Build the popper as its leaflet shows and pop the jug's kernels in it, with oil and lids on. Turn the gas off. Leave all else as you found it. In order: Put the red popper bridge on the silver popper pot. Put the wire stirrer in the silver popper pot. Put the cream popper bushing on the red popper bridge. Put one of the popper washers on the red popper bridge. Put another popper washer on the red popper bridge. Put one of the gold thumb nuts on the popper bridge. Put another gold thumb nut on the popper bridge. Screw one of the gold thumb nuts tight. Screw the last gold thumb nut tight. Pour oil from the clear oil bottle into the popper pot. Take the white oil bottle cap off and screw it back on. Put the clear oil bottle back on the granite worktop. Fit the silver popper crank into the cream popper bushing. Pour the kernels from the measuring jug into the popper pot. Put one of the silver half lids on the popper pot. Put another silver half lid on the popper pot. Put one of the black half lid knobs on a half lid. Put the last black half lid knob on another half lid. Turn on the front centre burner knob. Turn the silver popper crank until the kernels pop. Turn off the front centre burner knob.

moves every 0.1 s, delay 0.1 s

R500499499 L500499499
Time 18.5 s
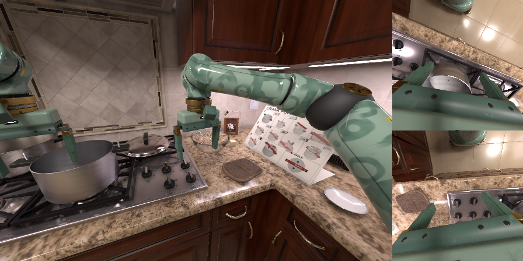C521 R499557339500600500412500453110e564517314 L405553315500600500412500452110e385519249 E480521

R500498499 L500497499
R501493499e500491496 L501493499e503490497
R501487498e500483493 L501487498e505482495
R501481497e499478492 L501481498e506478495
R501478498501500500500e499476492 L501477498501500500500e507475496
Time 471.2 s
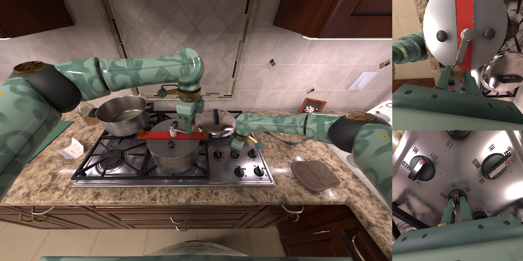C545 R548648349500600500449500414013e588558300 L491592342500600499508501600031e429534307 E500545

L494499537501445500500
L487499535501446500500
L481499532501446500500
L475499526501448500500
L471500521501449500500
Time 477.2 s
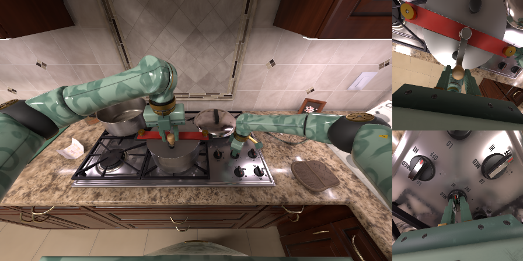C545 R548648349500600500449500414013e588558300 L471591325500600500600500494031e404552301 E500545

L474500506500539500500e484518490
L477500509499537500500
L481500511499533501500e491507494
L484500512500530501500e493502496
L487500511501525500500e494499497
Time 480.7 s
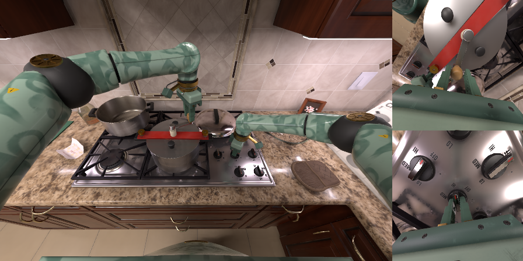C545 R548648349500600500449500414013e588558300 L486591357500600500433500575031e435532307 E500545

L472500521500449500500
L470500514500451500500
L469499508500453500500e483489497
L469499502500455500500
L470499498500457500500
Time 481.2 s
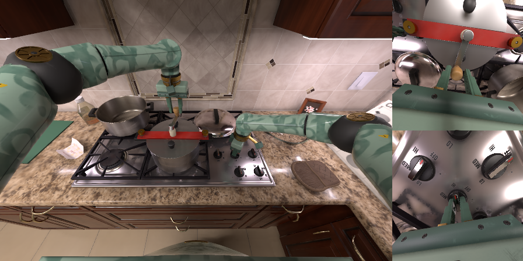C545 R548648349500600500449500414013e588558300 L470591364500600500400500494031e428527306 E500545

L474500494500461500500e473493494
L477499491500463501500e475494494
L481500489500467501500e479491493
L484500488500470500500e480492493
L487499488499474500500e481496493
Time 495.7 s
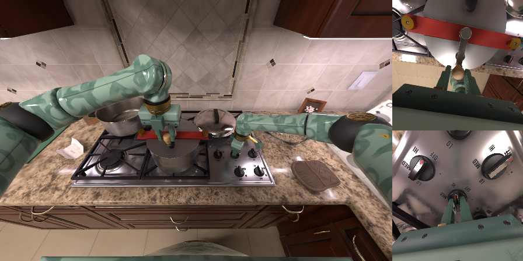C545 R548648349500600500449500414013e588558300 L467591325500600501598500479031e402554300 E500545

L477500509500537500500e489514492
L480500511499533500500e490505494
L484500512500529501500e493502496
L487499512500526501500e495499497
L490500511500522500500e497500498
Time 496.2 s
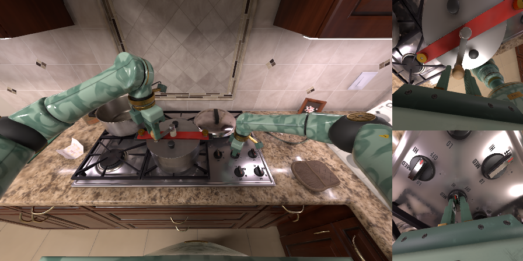C545 R548648349500600500449500414013e588558300 L457591331500600500569500427031e398558297 E500545

L493499509500518500500
L495500507500514500500
L498500505501509500500
L499500503501505500500
L500499500500501500500e498494500
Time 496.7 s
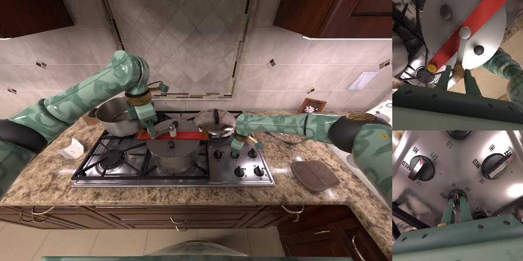C545 R548648349500600500449500414013e588558300 L454592334500600500550500414031e397559296 E500545

L502499498500497500500e497491500
L504499496500492500500
L505500493500488501500
L507500491500484500500
L510500490500480500500
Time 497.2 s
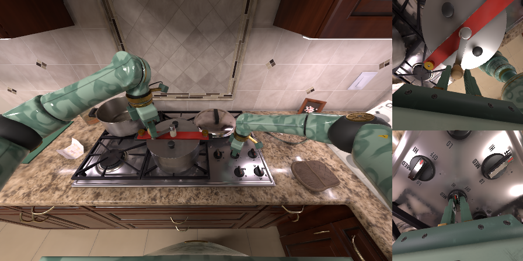C545 R548648349500600500449500414013e588558300 L456592331500600500564500423031e396555296 E500545

L513499488500476500500
L516499487500472500500
L519499489500468500500
L522500490499465500500
L526500492499463500500
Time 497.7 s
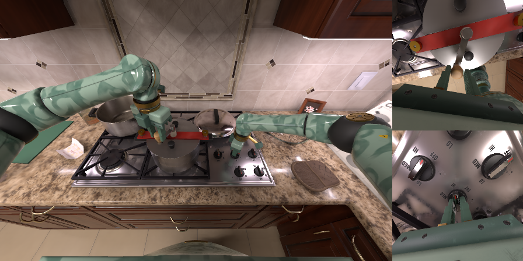C545 R548648349500600500449500414013e588558300 L465592326500600500595500467031e399548299 E500545

L528500496500459500500
L531499500500456500500
L532499505500454500500e528488511
L532499512500451500500e529493510
L530500517500449500500
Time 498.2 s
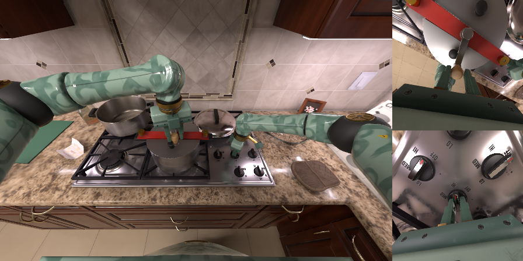C545 R548648349500600500449500414013e588558300 L481591327500600500588501547031e413541305 E500545

L527500523501448500500
L523499528501447500500
L517499533501446499500
L510499536501445499500
L502499538501445500500
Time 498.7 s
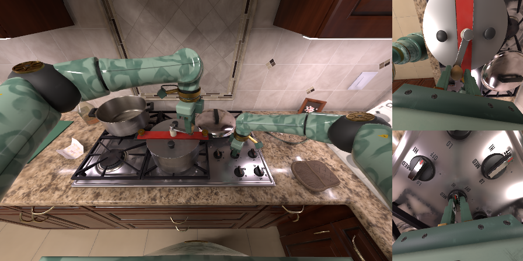C545 R548648349500600500449500414013e588558300 L491592342500600499509501600031e429534307 E500545

L495499538501445500500
L487499535501445500500
L480499531501446500500
L474499527501447500500
L472499521501449500500
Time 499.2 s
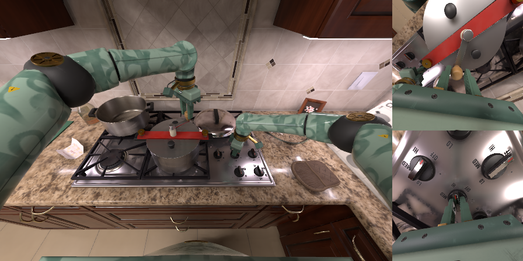C545 R548648349500600500449500414013e588558300 L484591360500600500421500561031e435531307 E500545

L470499514500450500500
L469499509500453500500e484490497
L470500503500455500500e479488495
L471500497500457500500e474491495
L474500493500461500500e473494495
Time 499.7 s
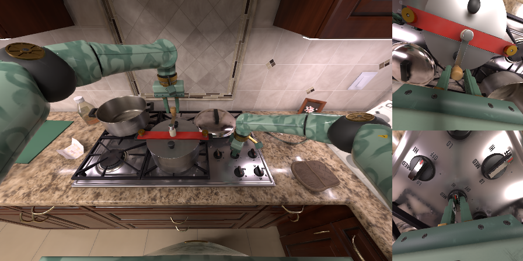C545 R548648349500600500449500414013e588558300 L468592364500600500402500478031e426527305 E500545

L476499491500464500500
L480499489500467500500
L484500488499470500500
L488500488499474500500e483496494
L490499489499478500500e484497494
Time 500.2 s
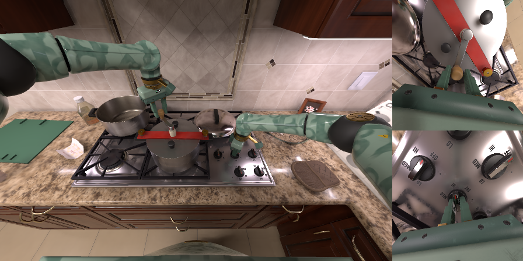C545 R548648349500600500449500414013e588558300 L457591358500600500431500428031e414522302 E500545

L492500490500482501500
L495499492500486501500
L497500494499491500500
L499500496499495500500
L500500498500497500500
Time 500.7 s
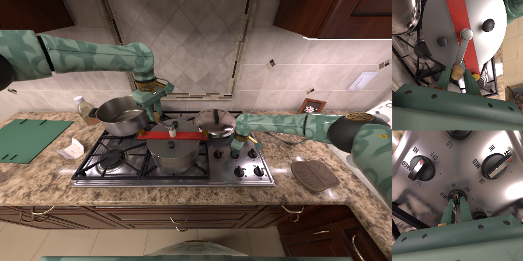C545 R548648349500600500449500414013e588558300 L454592354500600500449500414031e410520300 E500545

hold
hold
hold
hold
hold
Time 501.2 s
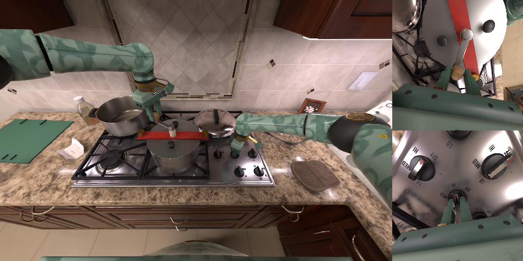C545 R548648349500600500449500414013e588558300 L454592354500600500450500413031e410520300 E500545

hold
hold
hold
hold
hold
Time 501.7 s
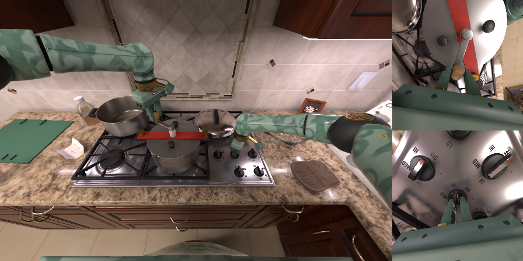C545 R548648349500600500449500414013e588558300 L454592354500600500450500413031e410520300 E500545

hold
L501499501500502500500
L502499502500505500500
L503500504500508500500
L505500506500511500500
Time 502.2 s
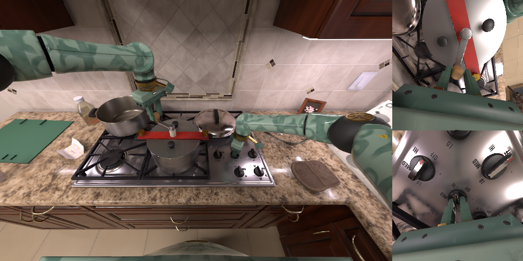C545 R548648349500600500449500414013e588558300 L455592355500600500444500417031e411521300 E500545

L508499508500516500500
L510499510500520500500
L513500511500524500500
L516500512501528500500
L520499511501531500500
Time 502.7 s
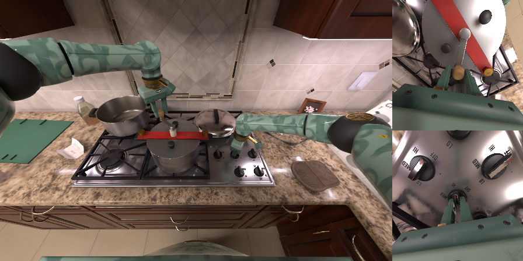C545 R548648349500600500449500414013e588558300 L461592361500600500416500445031e417526304 E500545

L523499510501534500500
L526500507501538500500
L528500504500541500500
L531500499500544500500
L532500494501546500500
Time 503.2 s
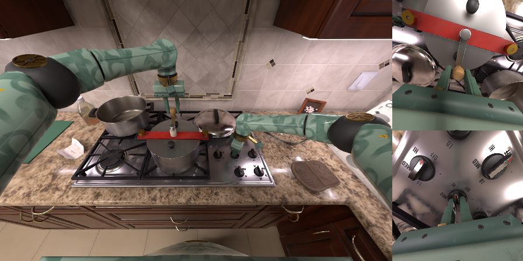C545 R548648349500600500449500414013e588558300 L474592364500600499401500514031e430533307 E500545

L532500488501548500500e514503501
L530500482501550500500
L527499476500552500500
L522500471500553501500
L516500466500554500500
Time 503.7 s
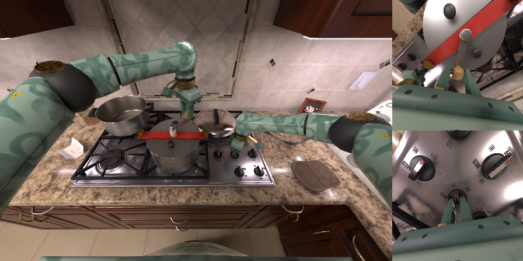C545 R548648349500600500449500414013e588558300 L489591353500600500453500588031e433535308 E500545

L510500463500555500500
L501500463499555500500
L494501463499555501500
L487500465499554500500
L481500468499554500500
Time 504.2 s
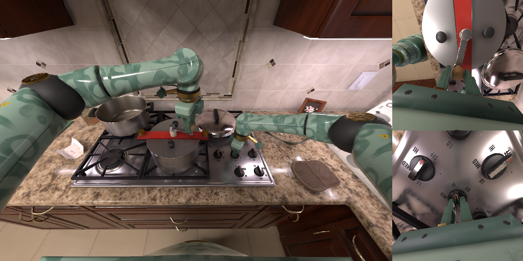C545 R548648349500600500449500414013e588558300 L489591334500600501551499586031e422541307 E500545

L475501474499553501500
L472501479499551501500
L470500485499549501500
L468500491499547500500
L469501497499545500500
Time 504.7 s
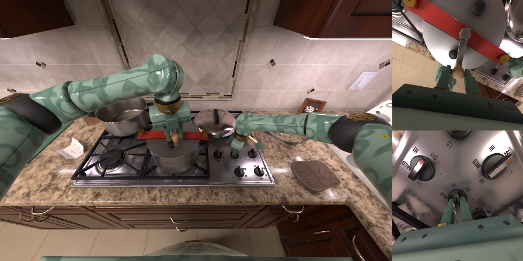C545 R548648349500600500449500414013e588558300 L474591325501600501599499510031e406550302 E500545

L471501502500543501500e481519489
L475500506500539501500e487517491
L477500509500536501500e489514492
L480500511500533501500e491508494
L484500512500530500500e493502496
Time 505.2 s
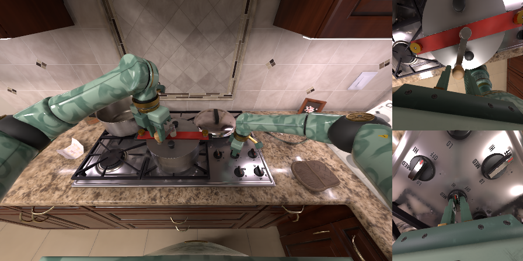C545 R548648349500600500449500414013e588558300 L460591328500600500582500442031e399558297 E500545

L488499511500525500500e494497497
L490499511500522500500e498498499
L493499509500518500500
L495500508500514500500
L497500505500509501500
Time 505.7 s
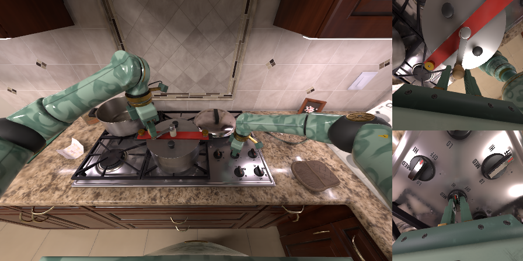C545 R548648349500600500449500414013e588558300 L455591333500600500554499416031e397558296 E500545

L499500503500505501500
L500500501501503500500e499497500
Le497496499
hold
L501499500
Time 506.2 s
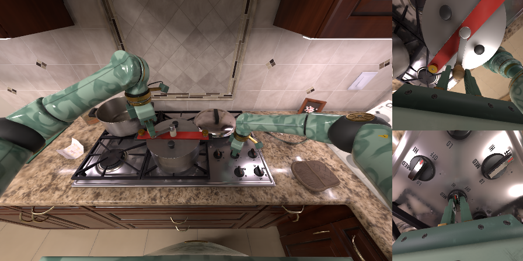C545 R548648349500600500449500414013e588558300 L454592334500600500549500413031e397558296 E500545

hold
hold
hold
hold
hold
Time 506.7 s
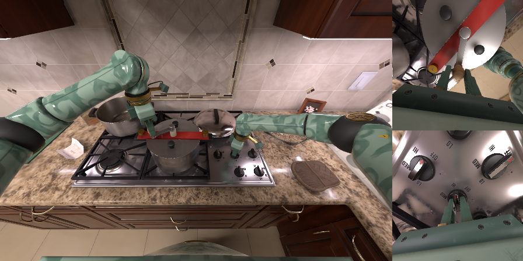C545 R548648349500600500449500414013e588558300 L454591334500600500550500413031e397557296 E500545

hold
hold
hold
hold
hold
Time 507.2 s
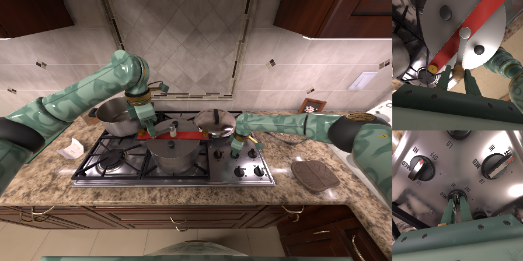C545 R548648349500600500449500414013e588558300 L454591334500600500550500413031e397557296 E500545

hold
hold
hold
L501500499500498500500
L502500497500496500500
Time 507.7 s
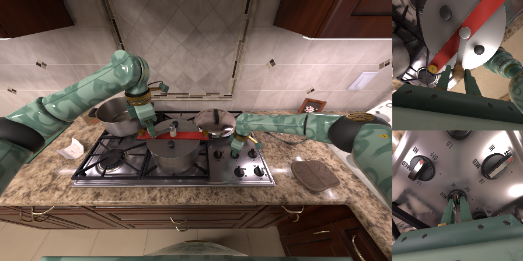C545 R548648349500600500449500414013e588558300 L454592334500600500550500414031e397557296 E500545

L503500495500492500500
L505499494500488500500
L508499491500484500500
L510500489499480500500
L513500488499476500500
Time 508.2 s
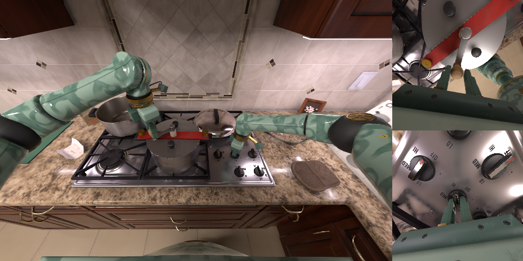C545 R548648349500600500449500414013e588558300 L457592330500600500570500429031e396554297 E500545

L516499488500473500500e505492504
L519499489500469500500
L522500490500465500500
L526500492500462500500
L528499495500459500500
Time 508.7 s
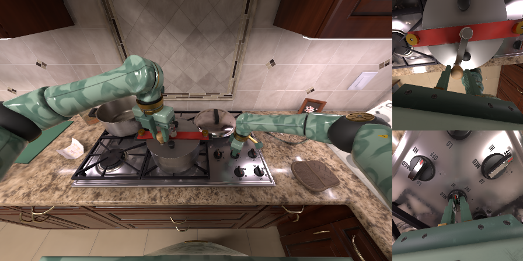C545 R548648349500600500449500414013e588558300 L468592325500600500598500481031e401548300 E500545

L531499500499456500500
L532499505500454500500
L532499512500451500500
L530499517500449500500e532487509
L527499523500448500500
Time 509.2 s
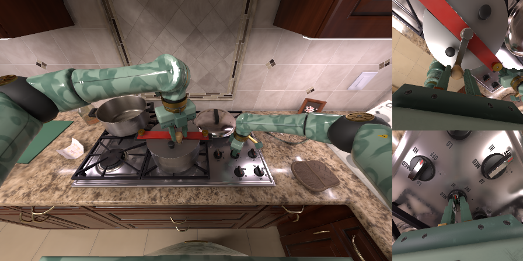C545 R548648349500600500449500414013e588558300 L484591329499600499577501563031e416538305 E500545

L523500529501447500500
L516499533501446500500
L510499536501446499500
L502499538501445499500
L495499537501445500500
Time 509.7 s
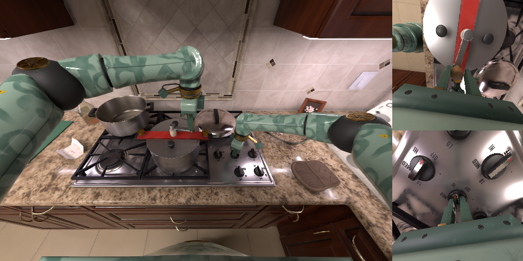C545 R548648349500600500449500414013e588558300 L491591346500600499488501599031e431532307 E500545

L487499535501445500500
L481499532501446500500
L475500526501448500500
L472500521501449500500
L470499514500451500500
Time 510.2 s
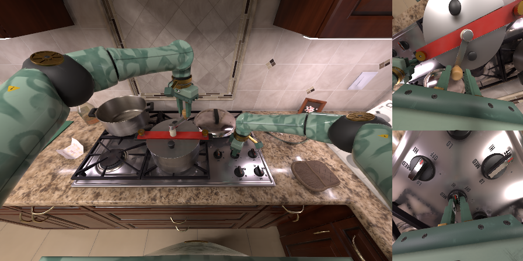C545 R548648349500600500449500414013e588558300 L481591362500600500411500545031e434530307 E500545

L469499508500452500500e483490497
L470499502500455500500e481485496
L471499498500458500500e476491496
L473500494500460500500e473494495
L476500491500463500500
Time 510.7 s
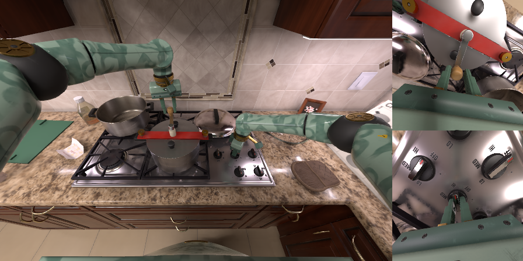C545 R548648349500600500449500414013e588558300 L465592363500600500406500465031e423526305 E500545

L481500489500467501500e479491493
L485499488499470500500e479497494
L487499487499474500500e481497494
L489500488500478500500e485492493
L493500490500483500500
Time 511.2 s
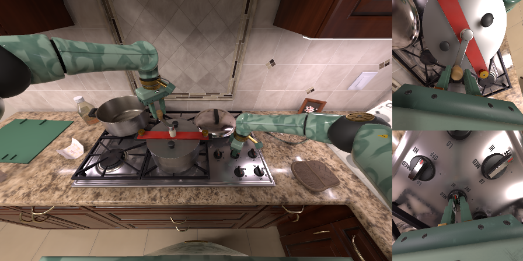C545 R548648349500600500449500414013e588558300 L456592357500600501437501422031e412522301 E500545

L495499492499487500500
L497499495499490500500
L499500497500495500500e496501499
Le497505501
L501500501500503500500
